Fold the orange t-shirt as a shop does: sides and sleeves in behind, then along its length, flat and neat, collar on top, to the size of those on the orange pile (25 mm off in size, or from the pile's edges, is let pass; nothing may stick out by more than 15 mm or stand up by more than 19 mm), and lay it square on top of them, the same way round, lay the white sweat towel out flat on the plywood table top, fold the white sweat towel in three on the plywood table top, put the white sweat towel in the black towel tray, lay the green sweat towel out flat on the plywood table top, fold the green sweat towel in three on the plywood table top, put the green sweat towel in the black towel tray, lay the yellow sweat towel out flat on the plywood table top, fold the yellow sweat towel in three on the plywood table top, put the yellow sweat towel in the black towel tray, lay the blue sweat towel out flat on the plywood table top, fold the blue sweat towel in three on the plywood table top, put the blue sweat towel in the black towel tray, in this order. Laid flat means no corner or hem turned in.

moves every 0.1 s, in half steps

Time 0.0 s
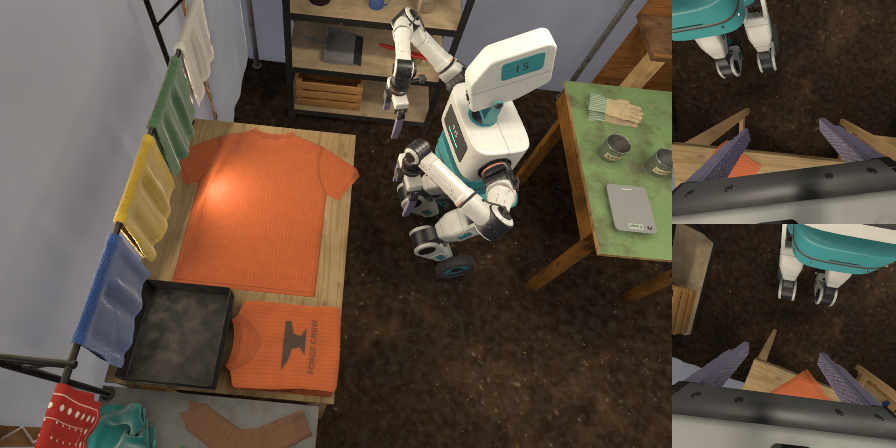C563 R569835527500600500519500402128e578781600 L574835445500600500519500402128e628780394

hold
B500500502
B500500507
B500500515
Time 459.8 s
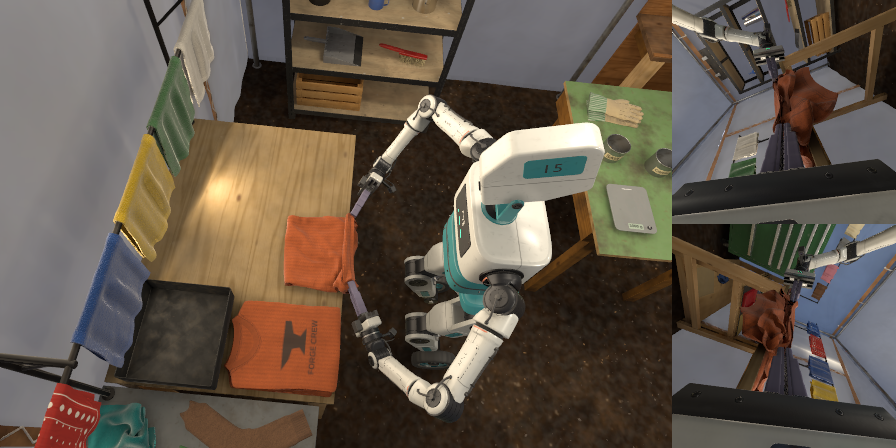C563 R535868443455496411523403493002e603809524 L533868378464496593477597495002e590816276

R523494497497500497500 L521496498501500497500
R529494497497500497500 L527496498503500497500
R532498498497498497500 L530498499503500497500
R532502498497498503500 L530500499503502503500e505500496
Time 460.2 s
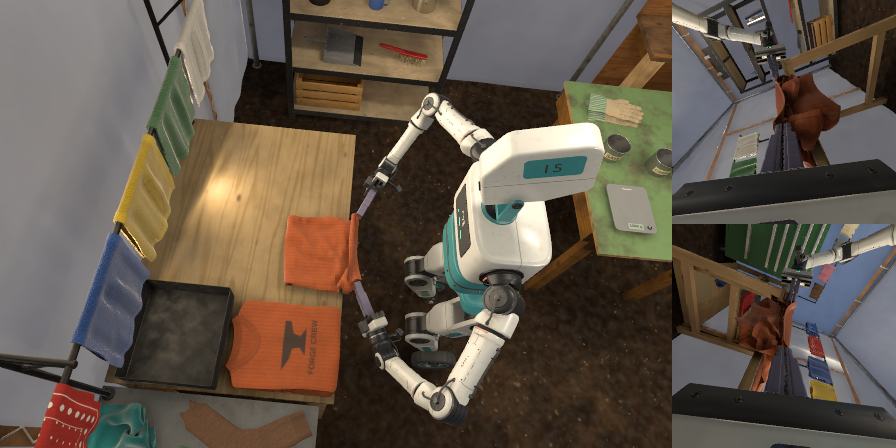C563 R542868442455495411521402495002e606808526 L538868377463495593479598497002e593815274

R530506499496498512500e499510496 L530504499504502511500
R530514499497500520500 L530514499506502519500
R529524497498498527500 L530526499504500526500
R523532499497498529500 L523532499504500531500
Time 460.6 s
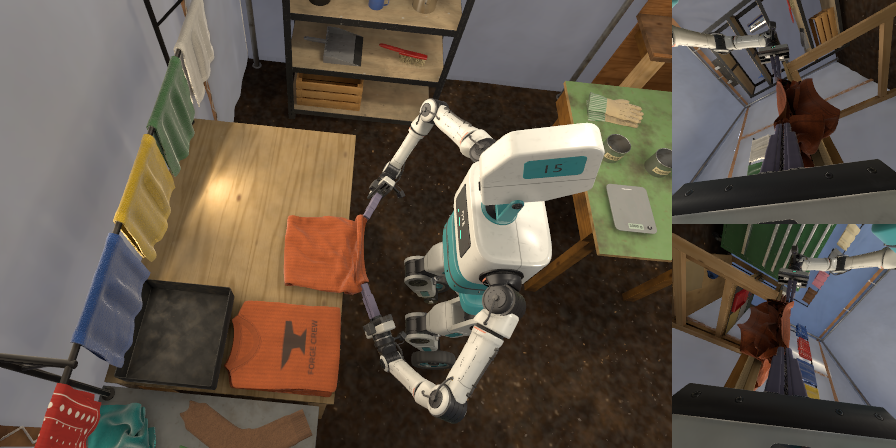C563 R548871442458486410537407497002e606813524 L545872377466486593463593500002e593820276

R516534498498500531500 L517534500504502531500
R508536499500500532500 L509536501504502531500
R500534500502500532500 L500534500502500532500
R496534500503500529500 L496534500501498530500
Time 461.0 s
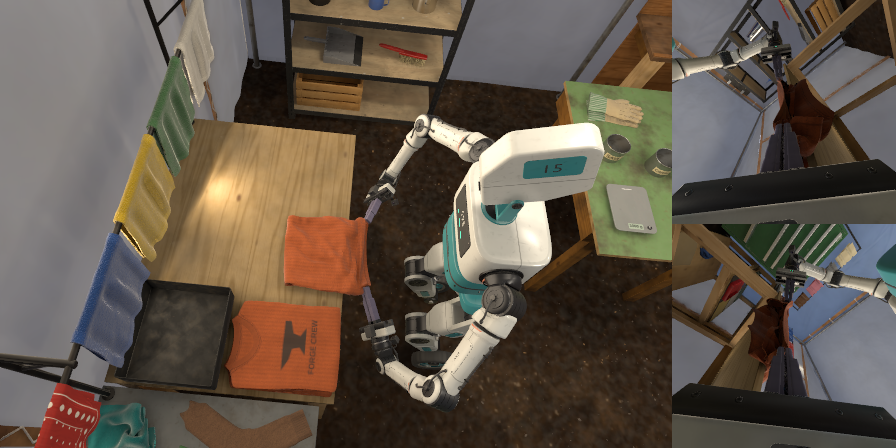C563 R549879442463476410558418498002e602825516 L546879377471477593442582503002e592830284

R494534500503502529500 L496534500501500530500
R494532500500502528500 L494532500500500528500
R491530499500500526500 L492530501502500525500
R489526500501500523500 L490526502501500523500
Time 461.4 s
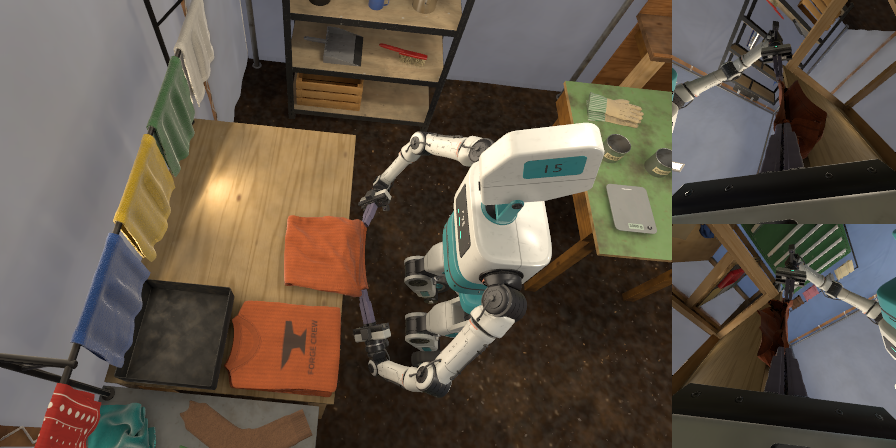C563 R548886442468470410573432497002e600836505 L545886377477470593427568504002e590839294

R486526502503502523500 L486524502500498522500
R484524502501502519500 L483522500501498519500
R485518500502500514500 L486520502500500517500
R493510499502500510500
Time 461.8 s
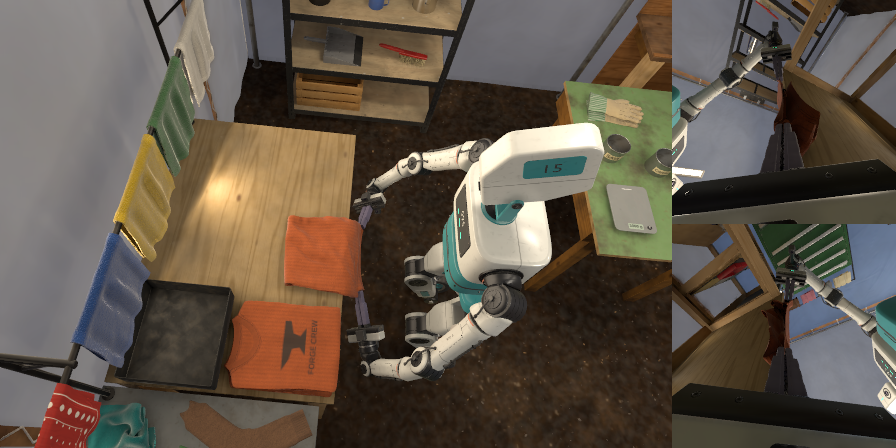C563 R545890442472467410581442496002e598846490 L542890377481467593418557504002e589846307

hold
hold
R499500503
L500500500501500502500
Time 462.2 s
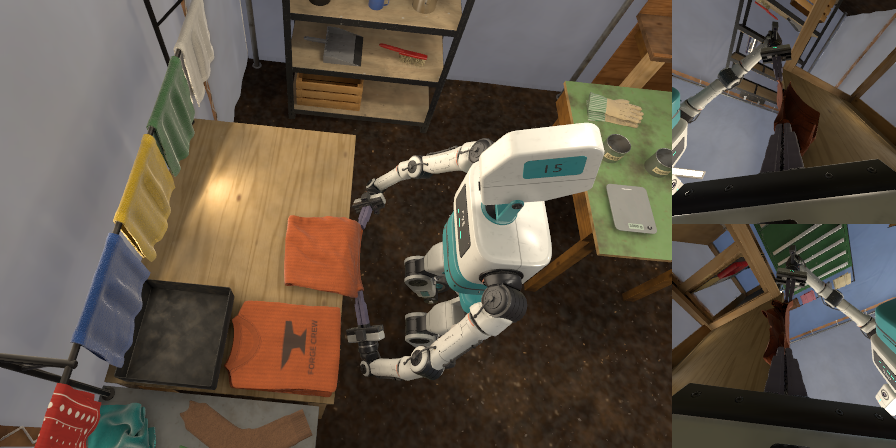C563 R545890442472467410582443496002e598848487 L542890377481467593418558504002e589846307

hold
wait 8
R500500500500500500528 L500500500500500500528
hold
hold
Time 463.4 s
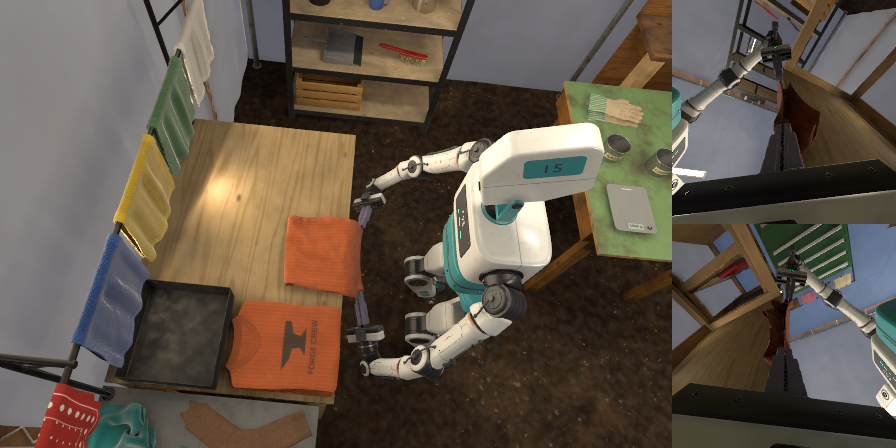C563 R545890442472467410582443496002e598848487 L542890377481467592418557504002e589846308

hold
hold
hold
hold
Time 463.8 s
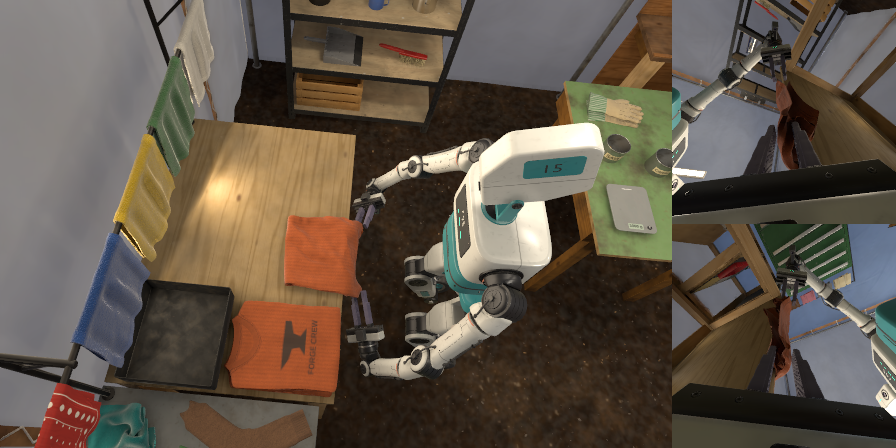C563 R545890442472467410582443496030e598848487 L542890377481467592418557504030e589846308

hold
hold
hold
R503500512499500496512 L501502487500500496511
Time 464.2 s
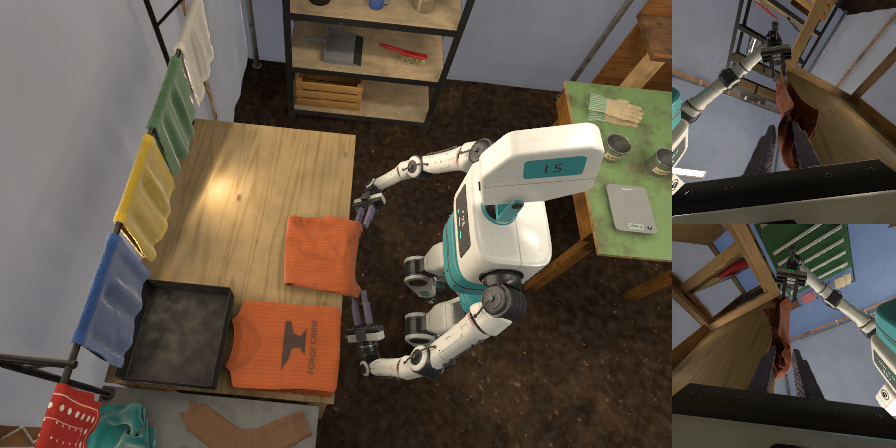C563 R545890442472467410582443496030e598848487 L542890377481467592418557504030e589846308

R505500524499500492521 L503502475501500491520
R508500529500502489500 L505500470500500489500
R508500531498502486522 L505498470500498485521
R510500530496502480500 L506498467501496480500
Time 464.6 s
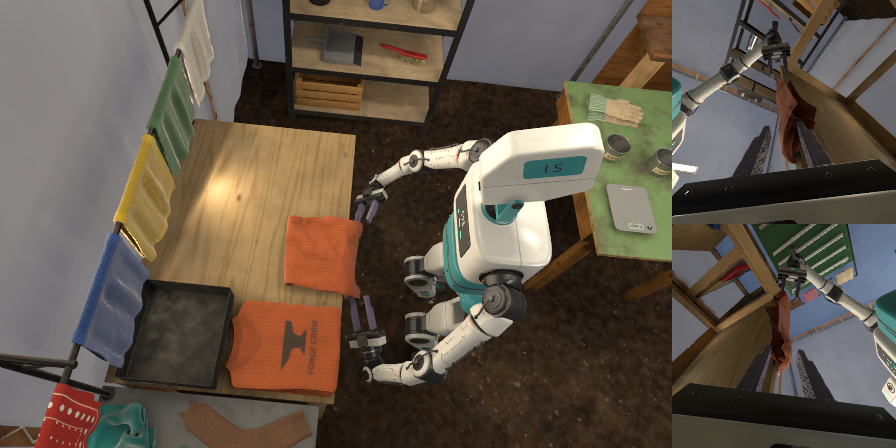C563 R546890448469468410577436496052e600846493 L543890371478468592423564503051e590844303

R510498530495504476500 L510498466503496475500
R513496532494504474500 L511498468502496473500
R515494531494504474500 L511496470502496473503
R516492528496504474500 L512492471503496475500
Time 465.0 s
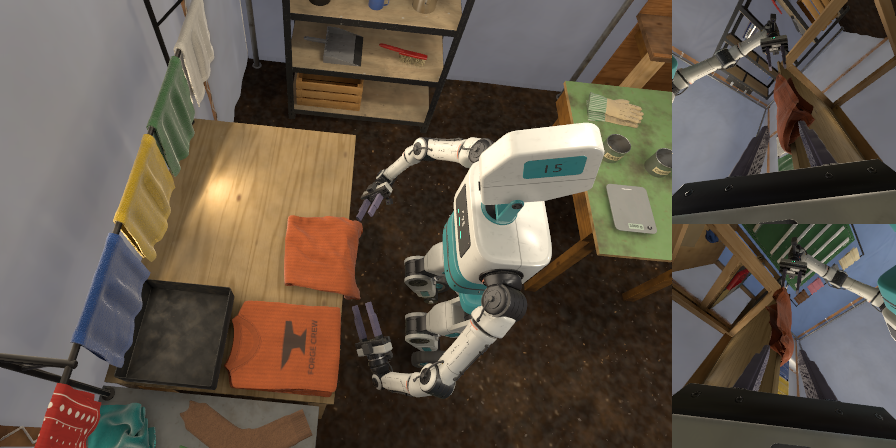C563 R549890455460471413563423497052e604840504 L545890364469472591437577502054e594840293

R515490526497504475503 L513490473503496475500
R515490520495504478500 L513490478502496478500
R515492516496504480504 L512490482503496480500
R512492513497502482500 L510490487503496481500
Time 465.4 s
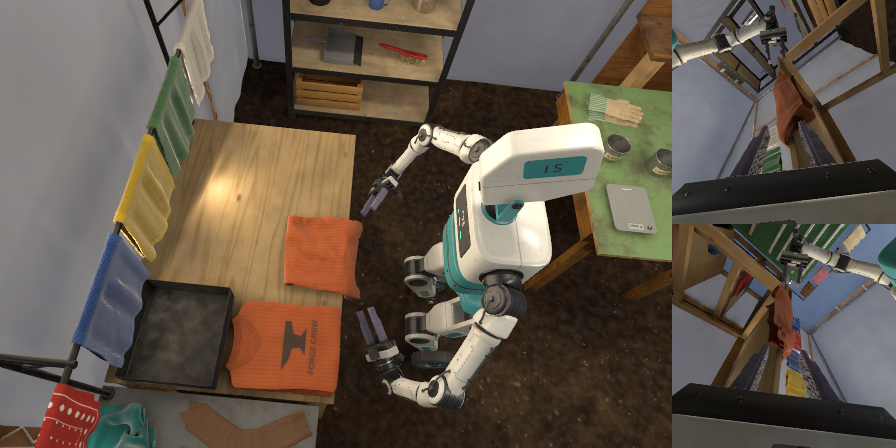C563 R552888459453476415549413497056e608832513 L547888359461477589451587502054e598834284

R510492509496502484500 L510492492502498484500
R506494504 L507496495501500491500
R503498501499500498500
hold
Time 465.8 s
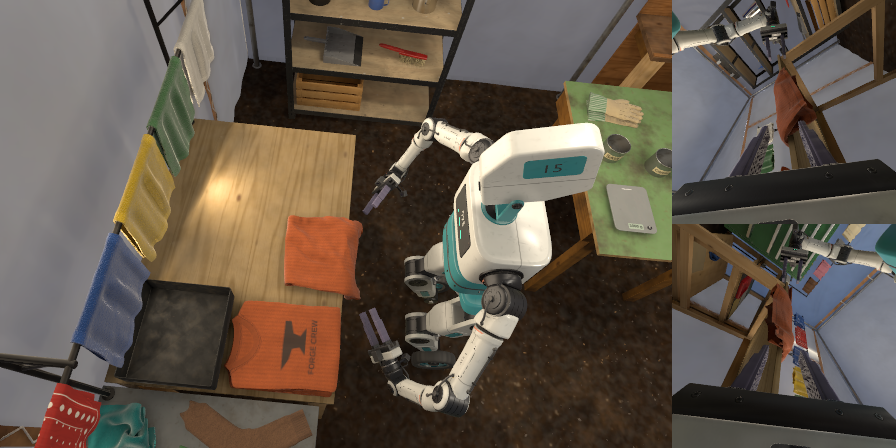C563 R554887460450479416542409498056e610829517 L549887358459479589458591502054e600831281

hold
R500500500
B503500500
B512500500
B525500500
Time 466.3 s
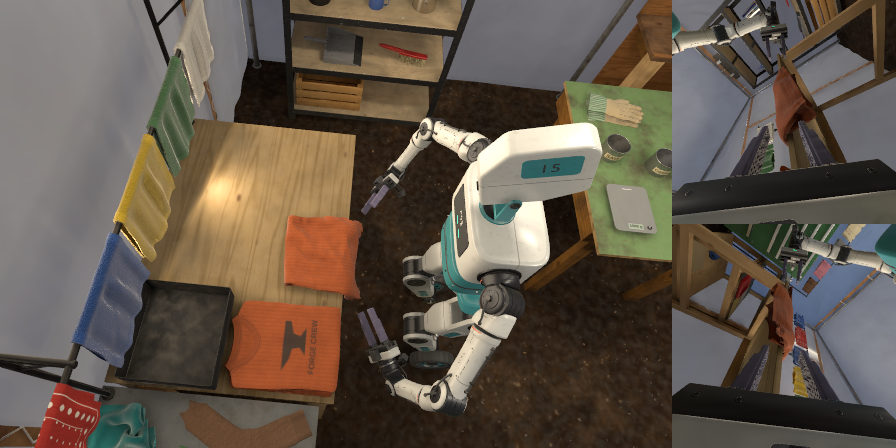C563 R551886461451478416543410498056e608829517 L546886358459479589458591502054e598831281

B532500500
B527500500
B513500500
hold
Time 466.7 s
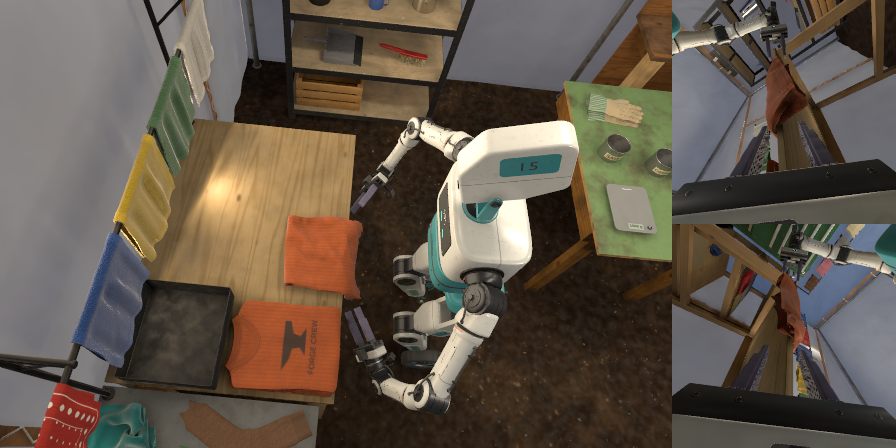C563 R541887461451478416542409498056e597829517 L536887359459479589458591502054e587831282

hold
hold
hold
hold
hold
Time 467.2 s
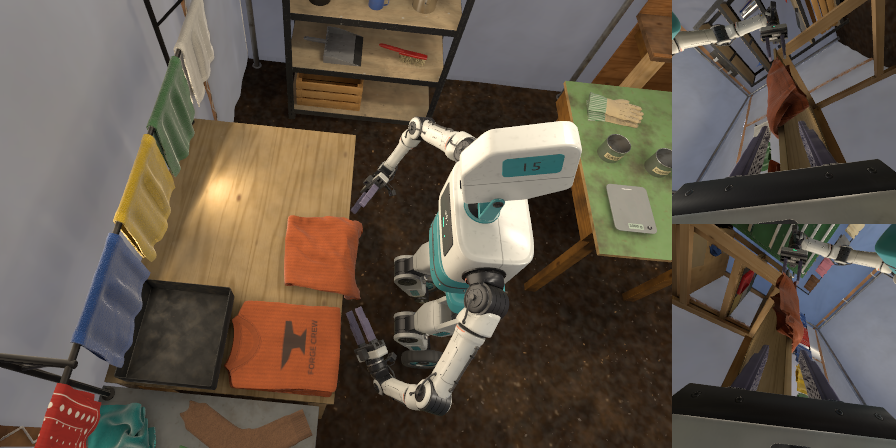C563 R542887461451478416543410498056e597829517 L537887359459479589458591502054e587831282

R500510500e500510500 L500510500e500510500
R500526500e500526500 L500526500e500526500
R500542500e499542498 L500542500e499542503
R500548500e499548496 L500548500e500548504
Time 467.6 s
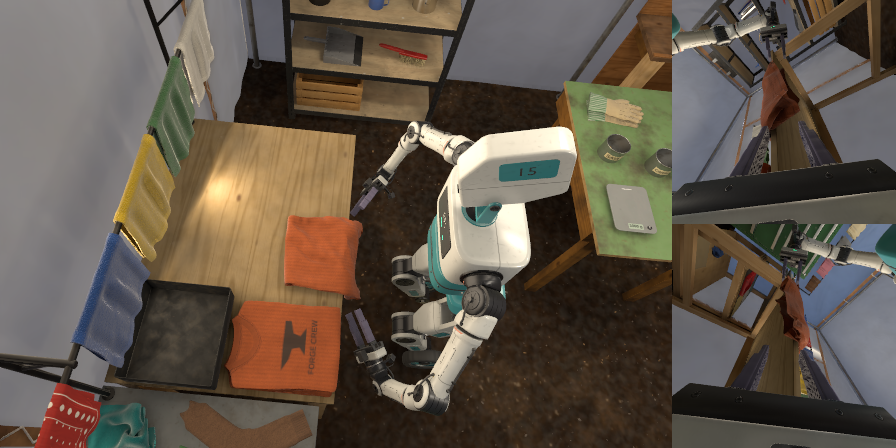C563 R542893461451478416543409498056e597835517 L537893359459479589458591502054e587837282

R500548500e500548496 L500546500e500546504
R500540500e501540502 L500538500e500540500
R500524500e501524508 L500524500e501526493
hold
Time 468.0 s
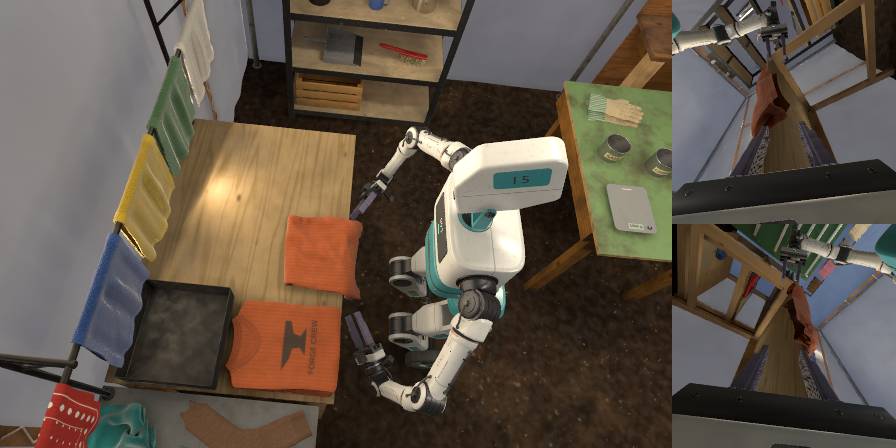C563 R542900461451478416542409498056e597843517 L537900359459479589458591502054e587845282

hold
hold
hold
hold
R502496495500500504500 L503502503500500506500
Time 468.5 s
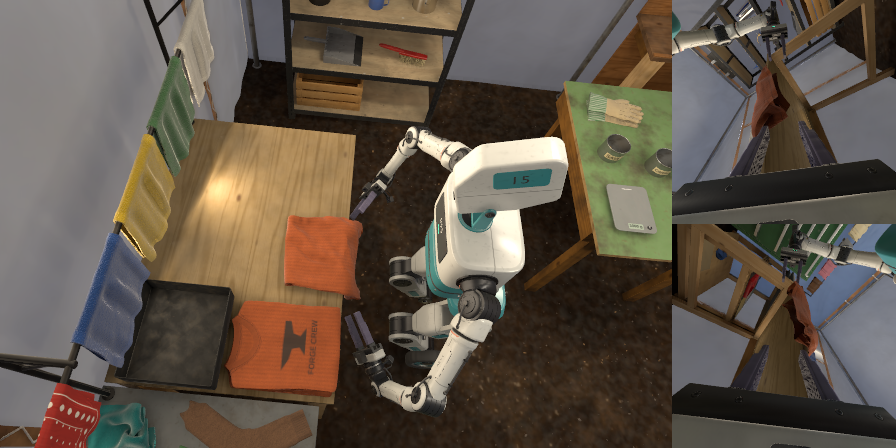C563 R542900461451478416543410498056e597843517 L537900359459479589458591502054e587845282

R505494491499500509496 L505504507501500513500
R506490489501500513500 L506504509500500517500
R506488487502500514494 L507504508500500522497
R507488484502500516500 L509504507501500523500
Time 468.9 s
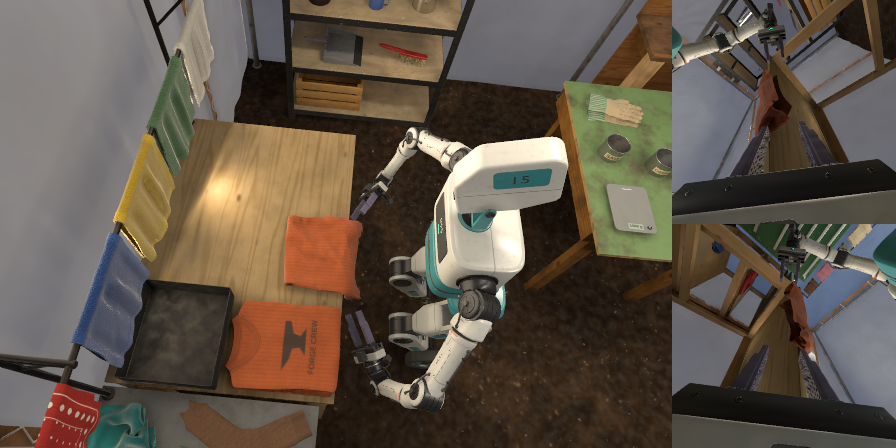C563 R543898459453474416550414498056e597844517 L538901360462473589447585503054e587849285

R508488484500500517500 L510506509502500525500
R510486483501500519497 L508506510502500525500
R510486483501500519494 L509506511502500525496
R508486484500500517500 L508506510502500527500
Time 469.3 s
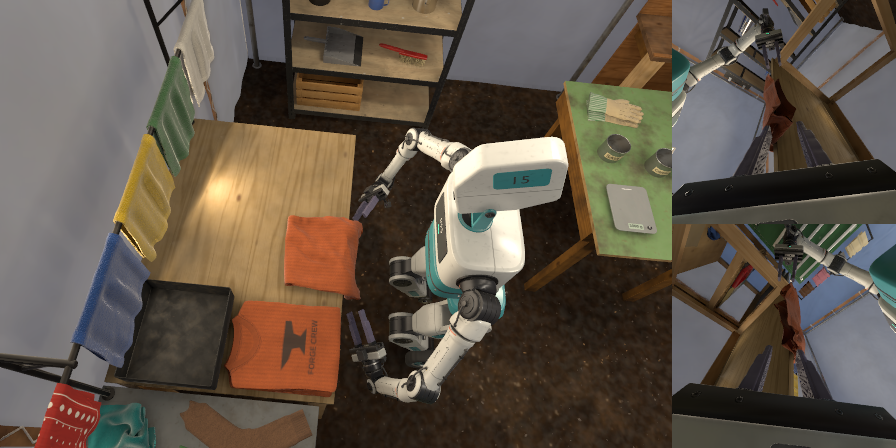C563 R545895455456469416562421497044e597845516 L540902362468466588432573503047e586855292

R508486484500500517500 L511506511502500525500
R509486485500500517500 L510506509501500523500
R507488486502500514496 L507504508500500522497
R506490489501500513500 L506502509501500519500
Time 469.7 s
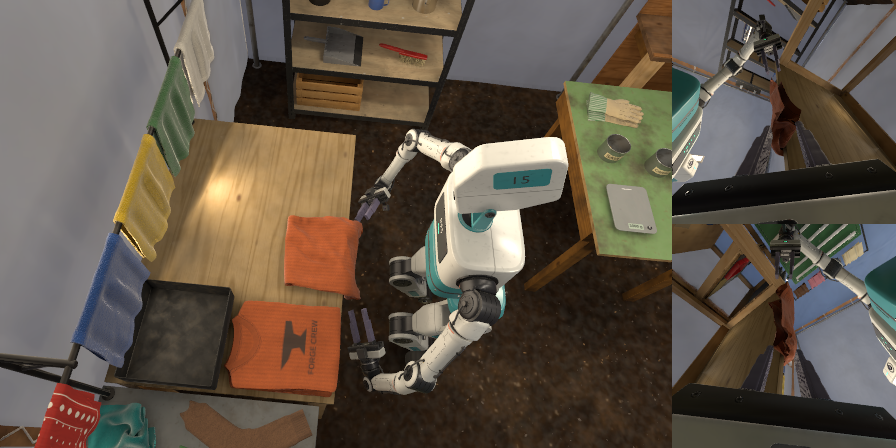C563 R547892452460464415571429497040e597845515 L542903364475460588419559504044e586860300

R505492491500500511500 L505502507502498514500
R504496494500498506500 L503502503501500508500
hold
L500500500500500500500
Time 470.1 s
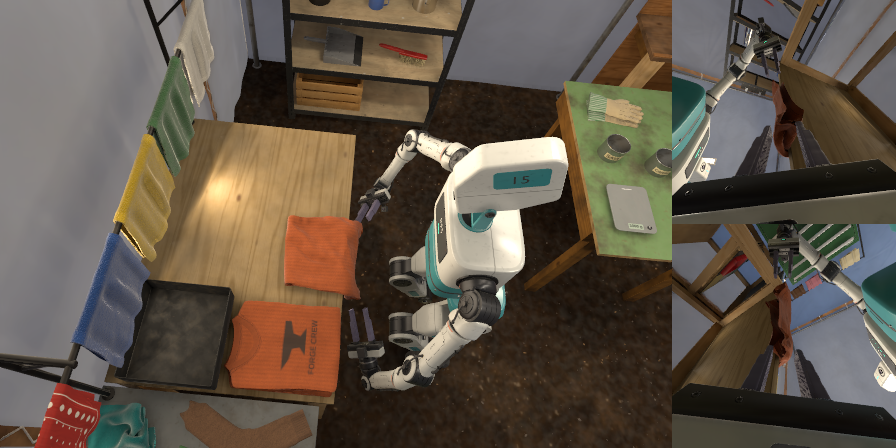C563 R547891450463463415574433497040e597846515 L543904365478458588415553504044e585863304

hold
hold
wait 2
R502500499
L500502500
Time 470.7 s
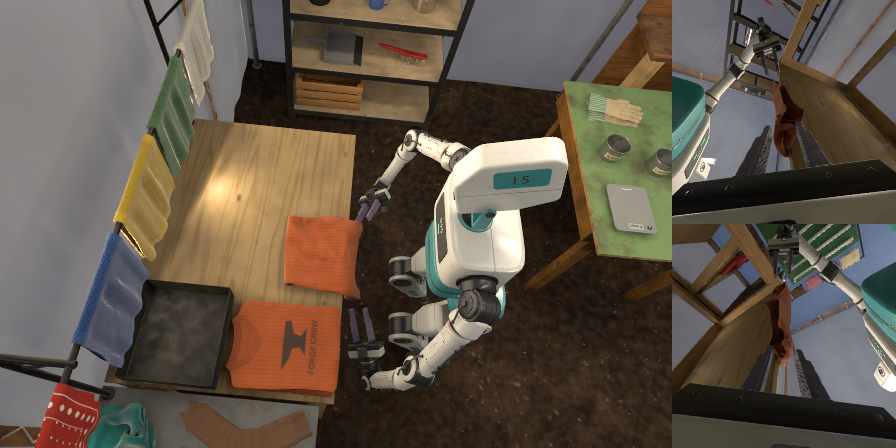C563 R547891450463463415574433497040e597846515 L543904365478458588415553504044e585862304

hold
hold
hold
R499498498 L500496504
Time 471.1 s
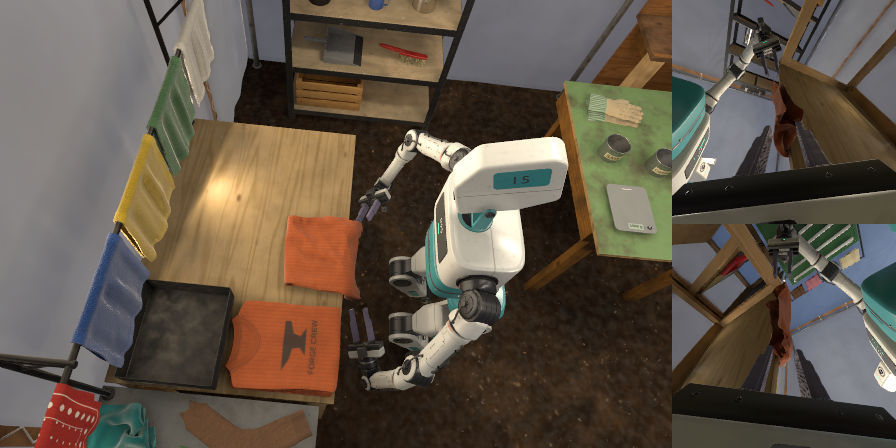C563 R548891450463463415574433497040e597846515 L543904365478458588415553504044e586863304

R498494494 L500492511
R496492491 L499488513
R496492491 L498488516
R496492489500502500500 L496488517
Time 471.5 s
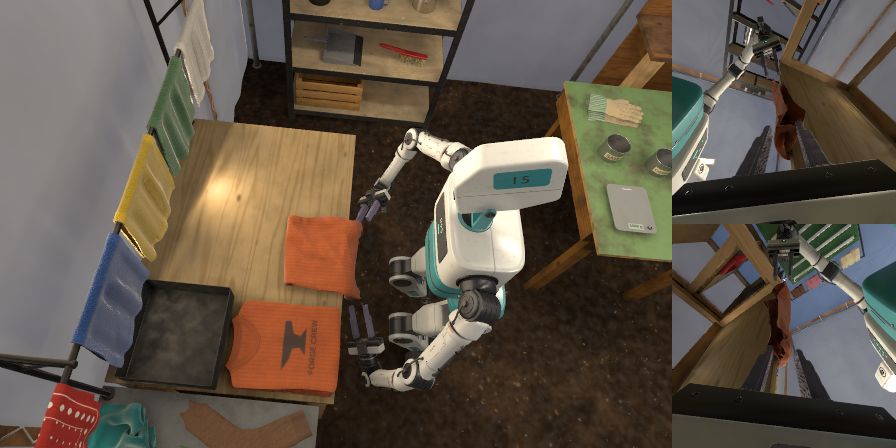C563 R547890449463463415574433497040e597845516 L542901368478458588415553504044e585861301

R493490488 L497488519
R492490486 L497488520
R491490482 L496488523500500500497
R492490480 L495486524
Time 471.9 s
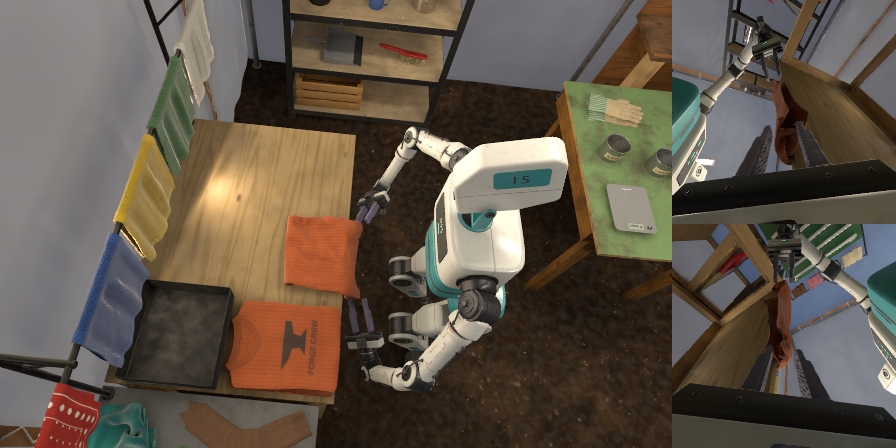C563 R545887445462463415574433496040e596843516 L542899373478457588415553504044e584859299

R489490478500500500497 L493488525500500500496
R488490477500500500497 L494488522
R490490476500500500496 L495488524500500500497
R491490478 L494490522
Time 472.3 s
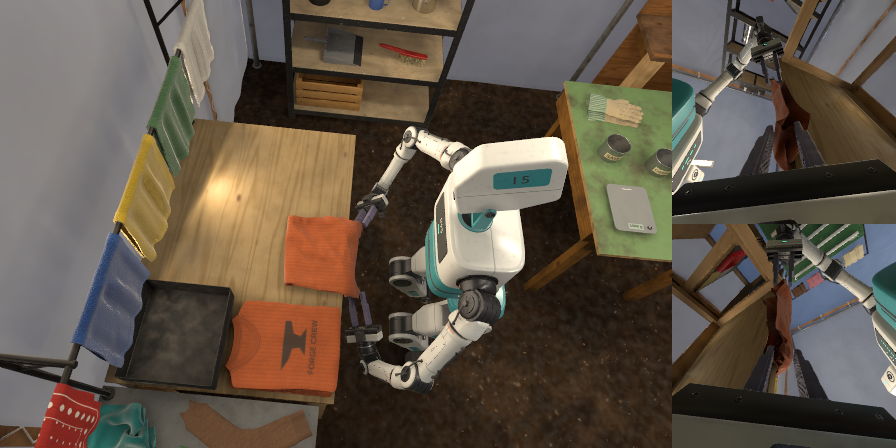C563 R543885440462463415574433496036e595843516 L540896378478457588415553504037e583858298

R491492482 L496490521500500500497
R491492484 L497490519
R494494485502500499496 L498490516498500501497
R495496487 L498490516
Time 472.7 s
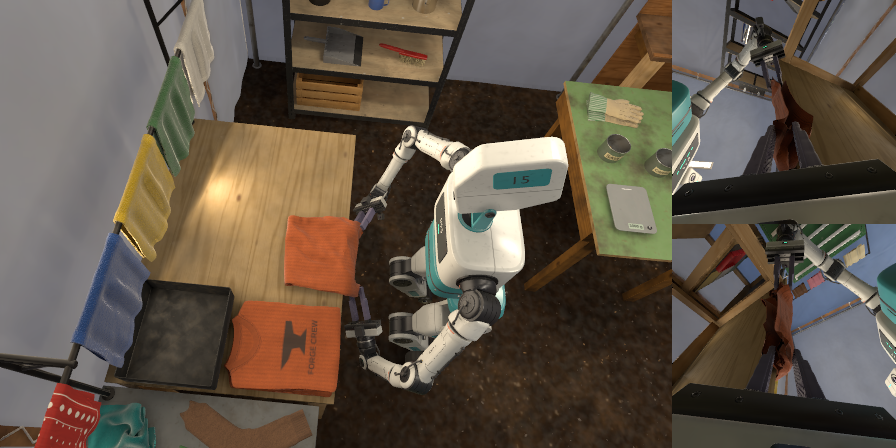C563 R541884436462463415574433496032e594842516 L540894382478458588415553504031e582857298

R496496491500500500500 L499492513500500500500
hold
hold
R500500500 L500500500
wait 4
R502498499500500500504 L503498501500500500509
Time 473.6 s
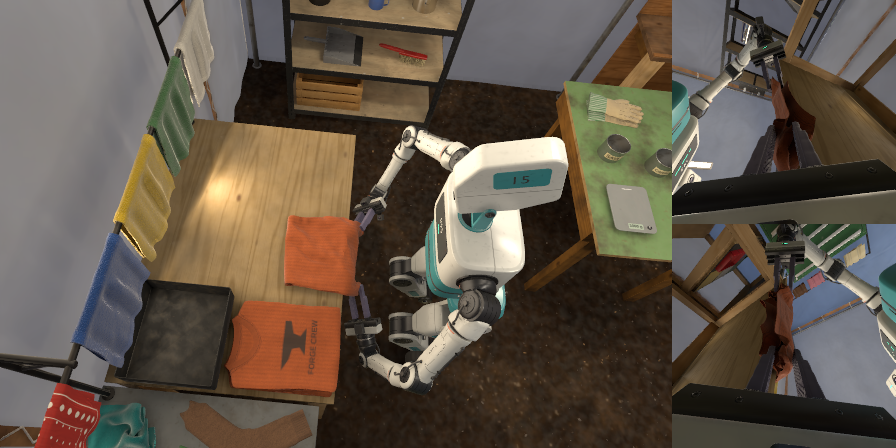C563 R541883436462463415574433496032e594842516 L539893383478458588415553504031e582857298

R504498499500500500510 L507496501500500500520
R504498500 L511494500
R504496500500498500514 L511494500500500500529
R504496500 L508496499
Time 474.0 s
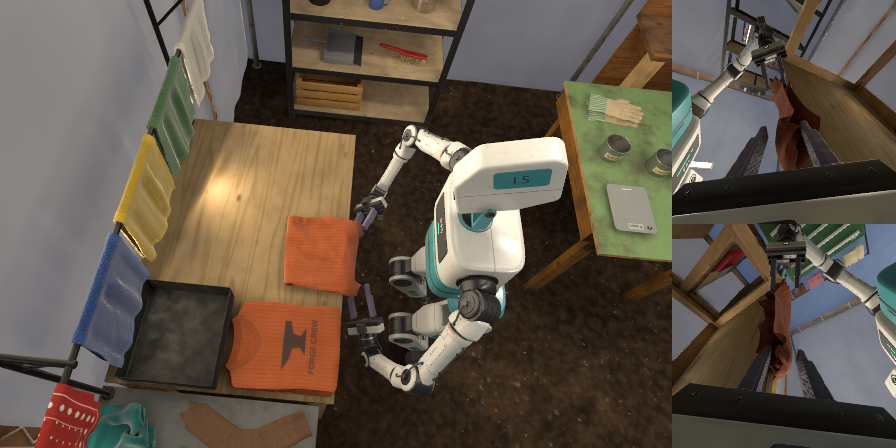C563 R542882435463463415574433496046e594842517 L541892384477458588415553504060e583856296

R504496499 L508496499
hold
hold
hold
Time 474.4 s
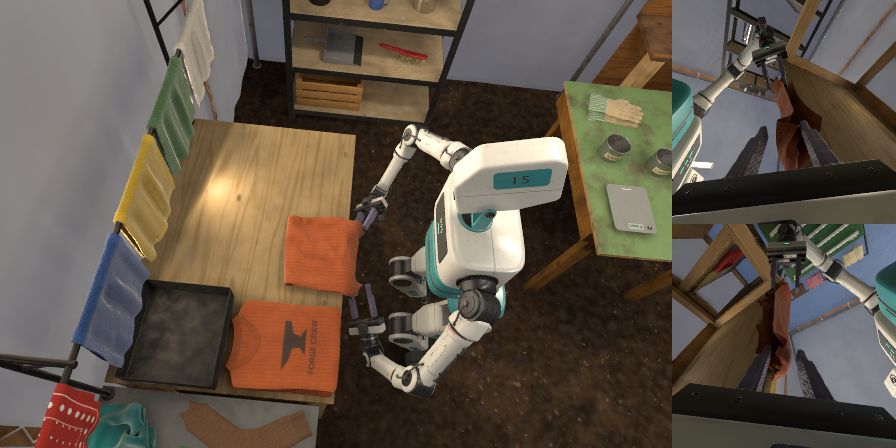C563 R542882435463463415574433496046e595841517 L542891383477458588415553504060e583856295

hold
hold
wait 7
L504508490
L511518478
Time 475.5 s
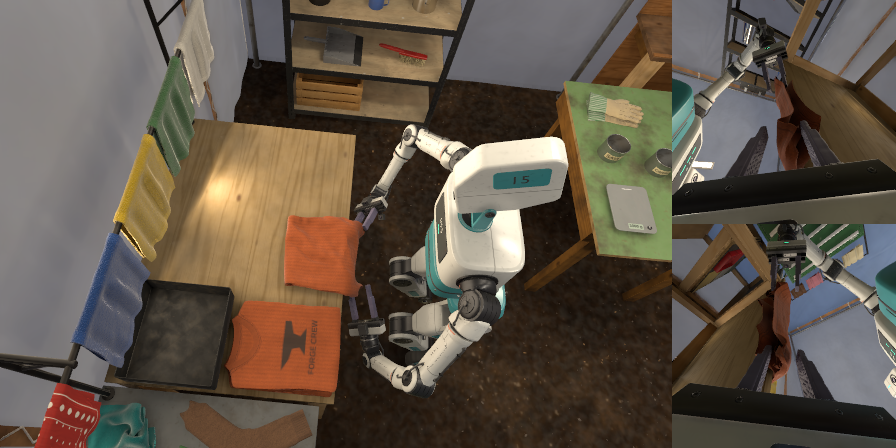C563 R542882435463463415574433497046e595841517 L543893382478458588415553504060e583856295

L513520473
L510518472
L508516471
L504510473
